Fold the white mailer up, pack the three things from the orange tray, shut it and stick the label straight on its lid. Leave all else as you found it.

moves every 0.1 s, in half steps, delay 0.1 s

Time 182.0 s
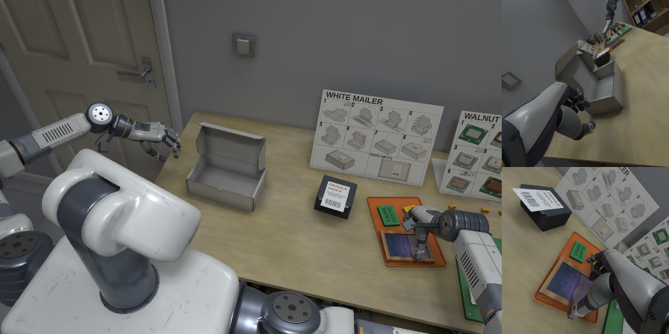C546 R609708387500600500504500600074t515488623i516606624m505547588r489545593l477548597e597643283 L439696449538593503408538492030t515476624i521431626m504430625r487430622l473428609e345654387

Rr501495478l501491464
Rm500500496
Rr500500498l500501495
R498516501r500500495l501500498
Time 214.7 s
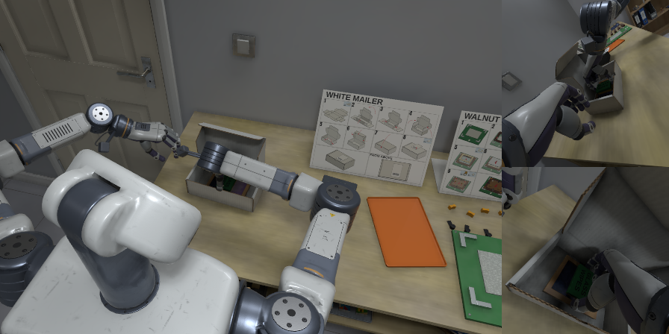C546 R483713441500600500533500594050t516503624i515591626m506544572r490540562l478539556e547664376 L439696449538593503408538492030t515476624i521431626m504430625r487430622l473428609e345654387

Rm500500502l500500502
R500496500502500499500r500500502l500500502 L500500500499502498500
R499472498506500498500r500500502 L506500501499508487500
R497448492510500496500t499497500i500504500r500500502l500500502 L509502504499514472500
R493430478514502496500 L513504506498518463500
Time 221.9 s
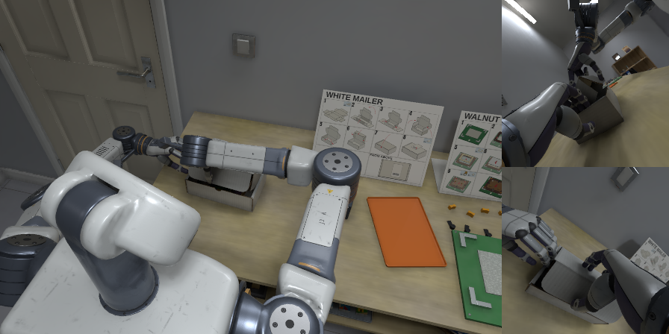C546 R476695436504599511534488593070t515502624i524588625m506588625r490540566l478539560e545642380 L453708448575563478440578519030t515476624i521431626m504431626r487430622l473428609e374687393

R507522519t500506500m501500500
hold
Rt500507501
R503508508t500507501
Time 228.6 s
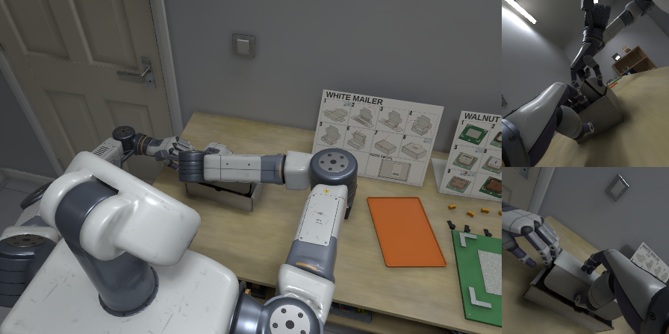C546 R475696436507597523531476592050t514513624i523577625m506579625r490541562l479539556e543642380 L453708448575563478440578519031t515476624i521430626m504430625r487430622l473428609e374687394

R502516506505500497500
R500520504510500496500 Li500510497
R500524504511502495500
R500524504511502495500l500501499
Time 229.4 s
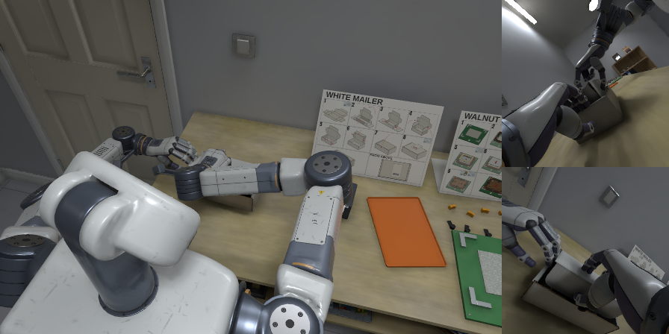C546 R475699435512592536530462587048t514516624i523578625m506580625r490541562l478540555e542645381 L452708448575563478440578519030t515476624i522431625m504431626r487430622l473428609e374687394

R503516508497500499500t502505500i500499500m500497500
hold
Rt501504500
R503514508491500501500t500502500m500499500
R500514504488502503500t500499500i500501500m500501500
R500510504484502505500 Li499510497
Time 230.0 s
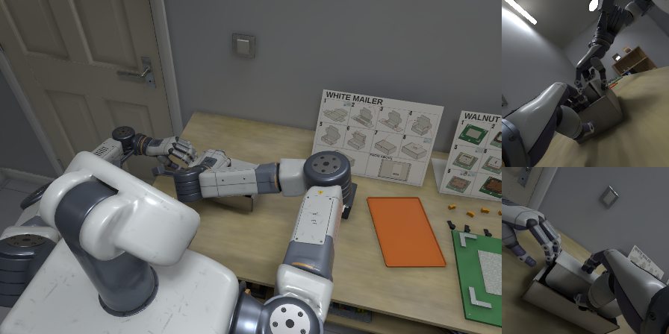C546 R475699435512593536530462588049t514515624i523578625m506580625r490541562l478540555e541645381 L452708448575562478441578519030t515476624i521430626m504431626r487430622l473428609e374687394

R501510502484502505500t500501500i500501500m500501500e506496498
R502512503483502506500i500501500 Lm500509496
R501512502480502506500
R501514502478500507500
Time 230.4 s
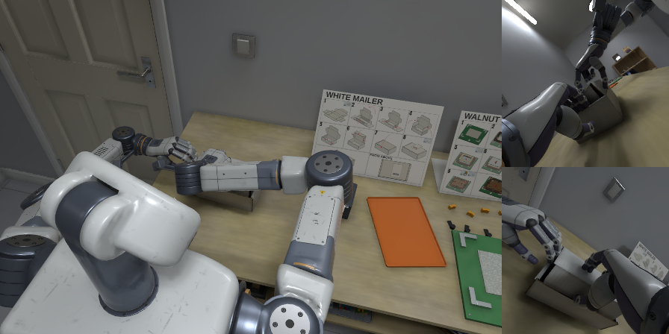C546 R474700434509596527532472590054t514513624i523580625m506583625r490541562l478540555e542644381 L452708448575562478441578519031t515476624i520430625m504430625r487430622l473428609e374687394

R502512503478500507500
R501514502477500508500 Li500510498m501509498
R502514503472500508500t500499500m500499501
R503516505469500510500
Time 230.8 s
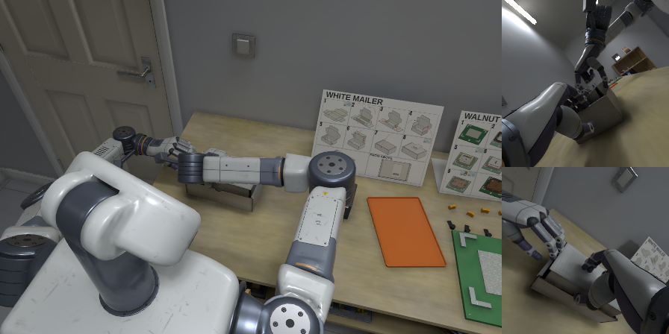C546 R474701433505599515533484593053t514514624i523581625m506583625r490541562l478540555e543645381 L453708448575562478440578519030t515476624i520431625m504431624r487430622l473428609e374687394

R503516505464500511500t500498500i500501501m500500501e502506499 Li500510498
R503518508461500513500e500506500 Lm500509498
R503518508461500513500i500501500e500506500
R502516506473502510500m499500500
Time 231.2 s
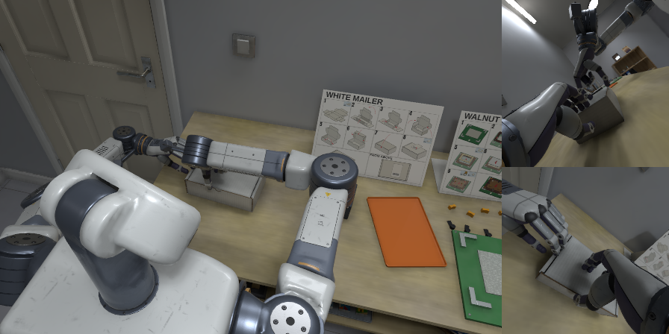C546 R474702433497600491533510594055t514512624i523581625m506583625r490541562l478540555e544646380 L453708448575563478440578519030t515476624i521431625m505431625r487430622l473428609e374687394

Li500510499m500509499
hold
Rm500501501
hold
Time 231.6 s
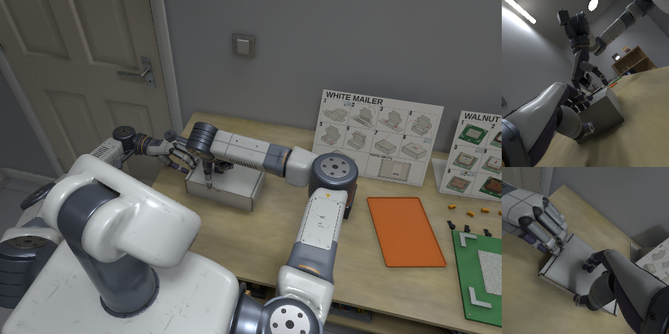C546 R474702433494599485533516593055t514512624i523581625m506583625r490541562l478540555e544646380 L453708448575563478440578519030t515476624i521431626m504431625r487430622l473428609e374688394

hold
R500502500 L501502502i499509497m500508498
R502482499t501506500i501495501m500495501r500499505l501499504 L501482502t500499500i499510497m500509498r500501500l500501500
R515466493500500500500t501512500i501488501m500488501 L502462506500500512500
R533456484510500496500t501512500i501488500m500488500 L500450512505498518500
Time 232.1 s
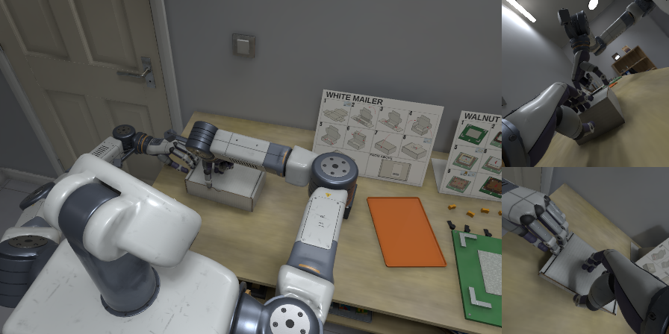C546 R474701433494598483533518593054t514513624i523581625m506583625r490541563l479540556e544645380 L453707448574564478439577518025t515476624i521436624m504435625r487430622l473428609e373687394

R562468468522500490500t500510500i500492500m500488500r500500501l500500501 L506456513508496528500i500496501m500497500
R588486456530500488500t500503500i500494500m500494500e588484456 L510474512510496534500i500492502m500493501
R603502449536502486500t500503500m500495500e593488445 L517486513509496537500i500492502m500493501
R604504448536502486500t500502499i500497499m500498499r500500499e592494439 L519488514510496539500
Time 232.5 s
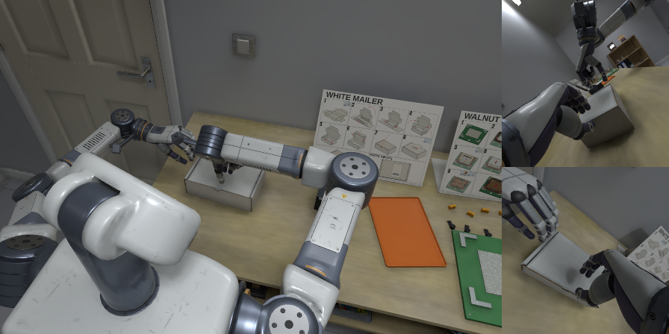C546 R485695428499600496534504594028t515525624i524569626m506568626r490540566l479539559e555642375 L453700451562576482427565520024t515475624i521437624m504436624r487431622l473429609e370680396

R602506447538502485500t501508498i499495498m500495498r500500498l500500498e589502434 L519490514509496540500m500498501
R601502450538502485500t500501500i499500500m500499500r500500499l501500500e584502430 L518484517510496539500
R603508446538502485500i500501501m500501501r500500501l500500501 L520490513510496539500
R603506449536502486500m500502501r500500501l500500501 L519488514509496537500
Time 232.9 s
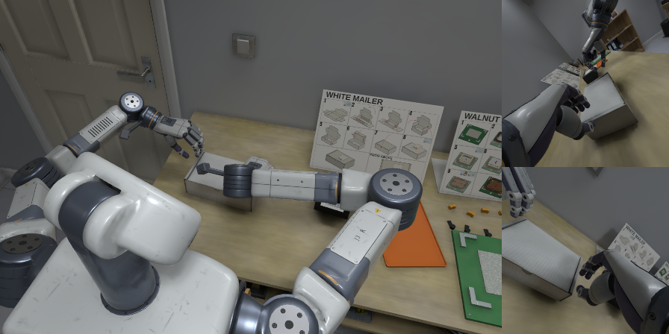C546 R506695419509597522534476591019t516530623i523564624m506564624r490540565l479539558e572641362 L456698454541591488412542522028t515475624i521432625m504432625r487431622l473429609e372671401

R600506448535502485500 L520490513509498537500
R601506450537502484500 L519492514510496539500
R601506450538502485500e566520387 L519492514510496539500
R603508449538502485500e558518378 L519492514508496535500
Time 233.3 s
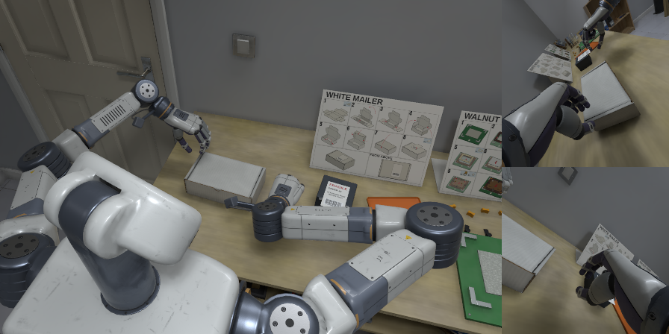C546 R526696410518587545531451582024t515528624i524566626m506566625r490540566l478539560e587646344 L459696457516599495404517521028t515475624i521432625m504432626r487431622l473429609e378662406

R601506450538500485500 L513492509505498523500
R597510455538500485500e537534360 L505498504504500510500
R578520470534500486500 L498500501
R555534489530502488500
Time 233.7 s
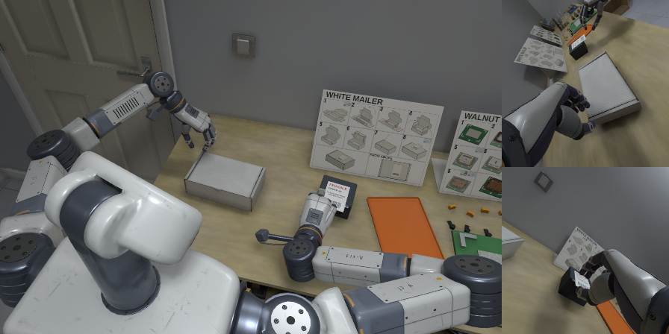C546 R546696401526571565526430566024t515528624i524566626m506566625r490540566l478539560e597650319 L461695459500600499402500520028t515475624i521432625m504432626r487431622l473429609e383657409

R530548510527500490500e493542504
R516554518524500489500
R507538515515500493500
hold
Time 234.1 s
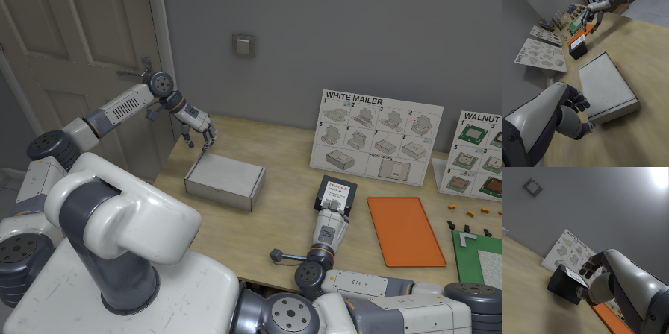C546 R554705401532554578520416550024t515528624i524566626m506566625r490540566l478539560e596659316 L461695459500600500402500520028t515475624i521432625m504432626r487431622l473429609e383657409

hold
hold
hold
hold
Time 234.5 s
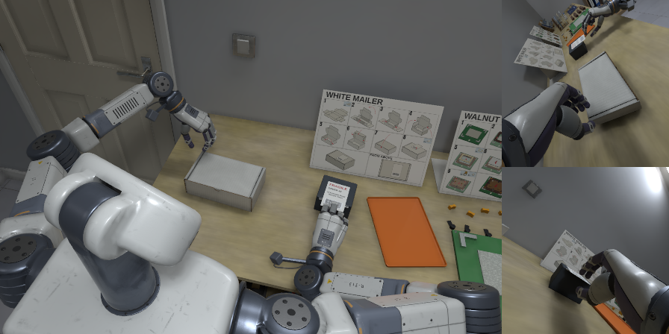C546 R555706402532553578520415549024t515528624i524566626m506566625r490540566l478539560e596659316 L461695459500600500402500520028t515475624i521432625m504432626r487431622l473429609e383657409

hold
hold
R499498498
hold
R500500500
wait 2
R507500515e498490511
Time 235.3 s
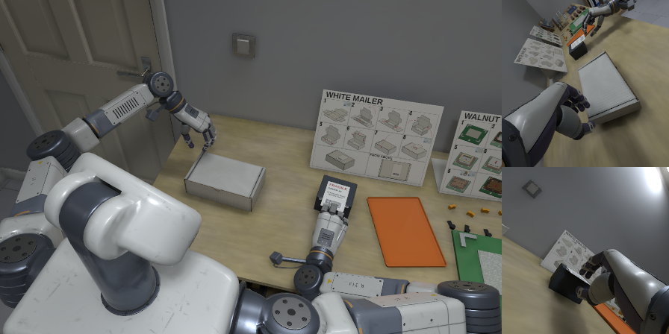C546 R554706402532553578520415549024t515528624i524566626m506566625r490540566l478539560e596659316 L461695459500600500402500520028t515475624i521432625m504432626r487431622l473429609e383657409

R512502530
R517502541501500502500
R517504539
R512500526
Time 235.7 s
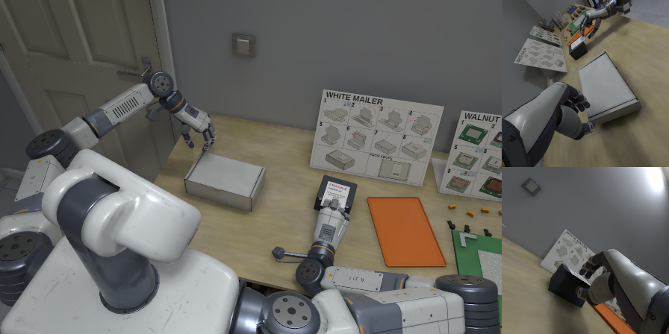C546 R557706407532553578520415549024t515528624i524566626m506566625r490540566l478539560e596658319 L461695459500600500402500520028t515475624i521432625m504432626r487431622l473429609e383656409

hold
hold
Rt500505500i500494500m500495500
R500500500
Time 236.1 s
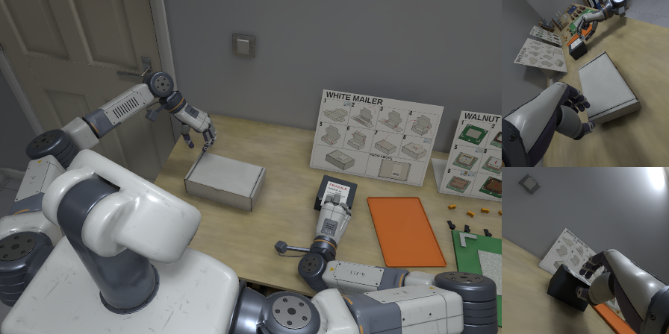C546 R558706410532553579520415549022t515528624i524565626m506565625r490540566l478539560e596658320 L461695459500600500402500520028t515475624i521432625m504432626r487431622l473429609e383656409

Rt500505500i500494500m500495500
Rt500504500i500493500m500495500
Rt500504500i500494500m500495500
Rt500504500i500493500m500495500
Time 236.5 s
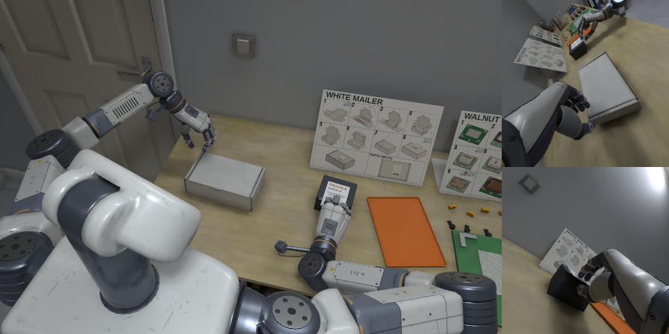C546 R558706410532553579520415549009t515534624i524557626m506558626r490540566l478539560e596658320 L461695459500600500402500520028t515475624i521432625m504432626r487431622l473429609e383656409

Rt500504500i500498499m500494500
Rt500504500m500494500
Rt500504500m500499499
R500504500500500500500t500501499i499497499m500497498
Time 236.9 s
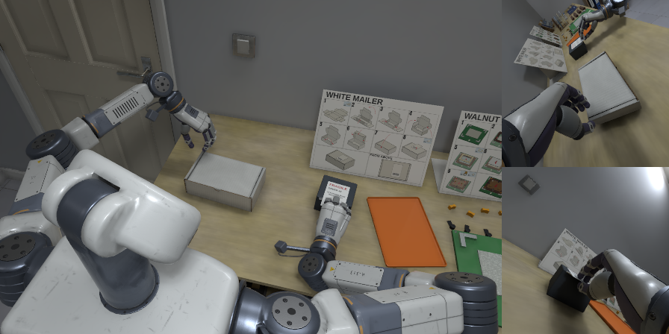C546 R558706410532553579520415549003t515537625i524555626m506555627r490540566l478539560e596658320 L461695459500600500402500520028t515475624i521432625m504432626r487431622l473429609e383656409

Rt500505498i499495499m500495497r500500499
Rt500508497i499493498m499492497r500500497l501500497
R500502500t501509497
Rt501510497i498494498r500500497
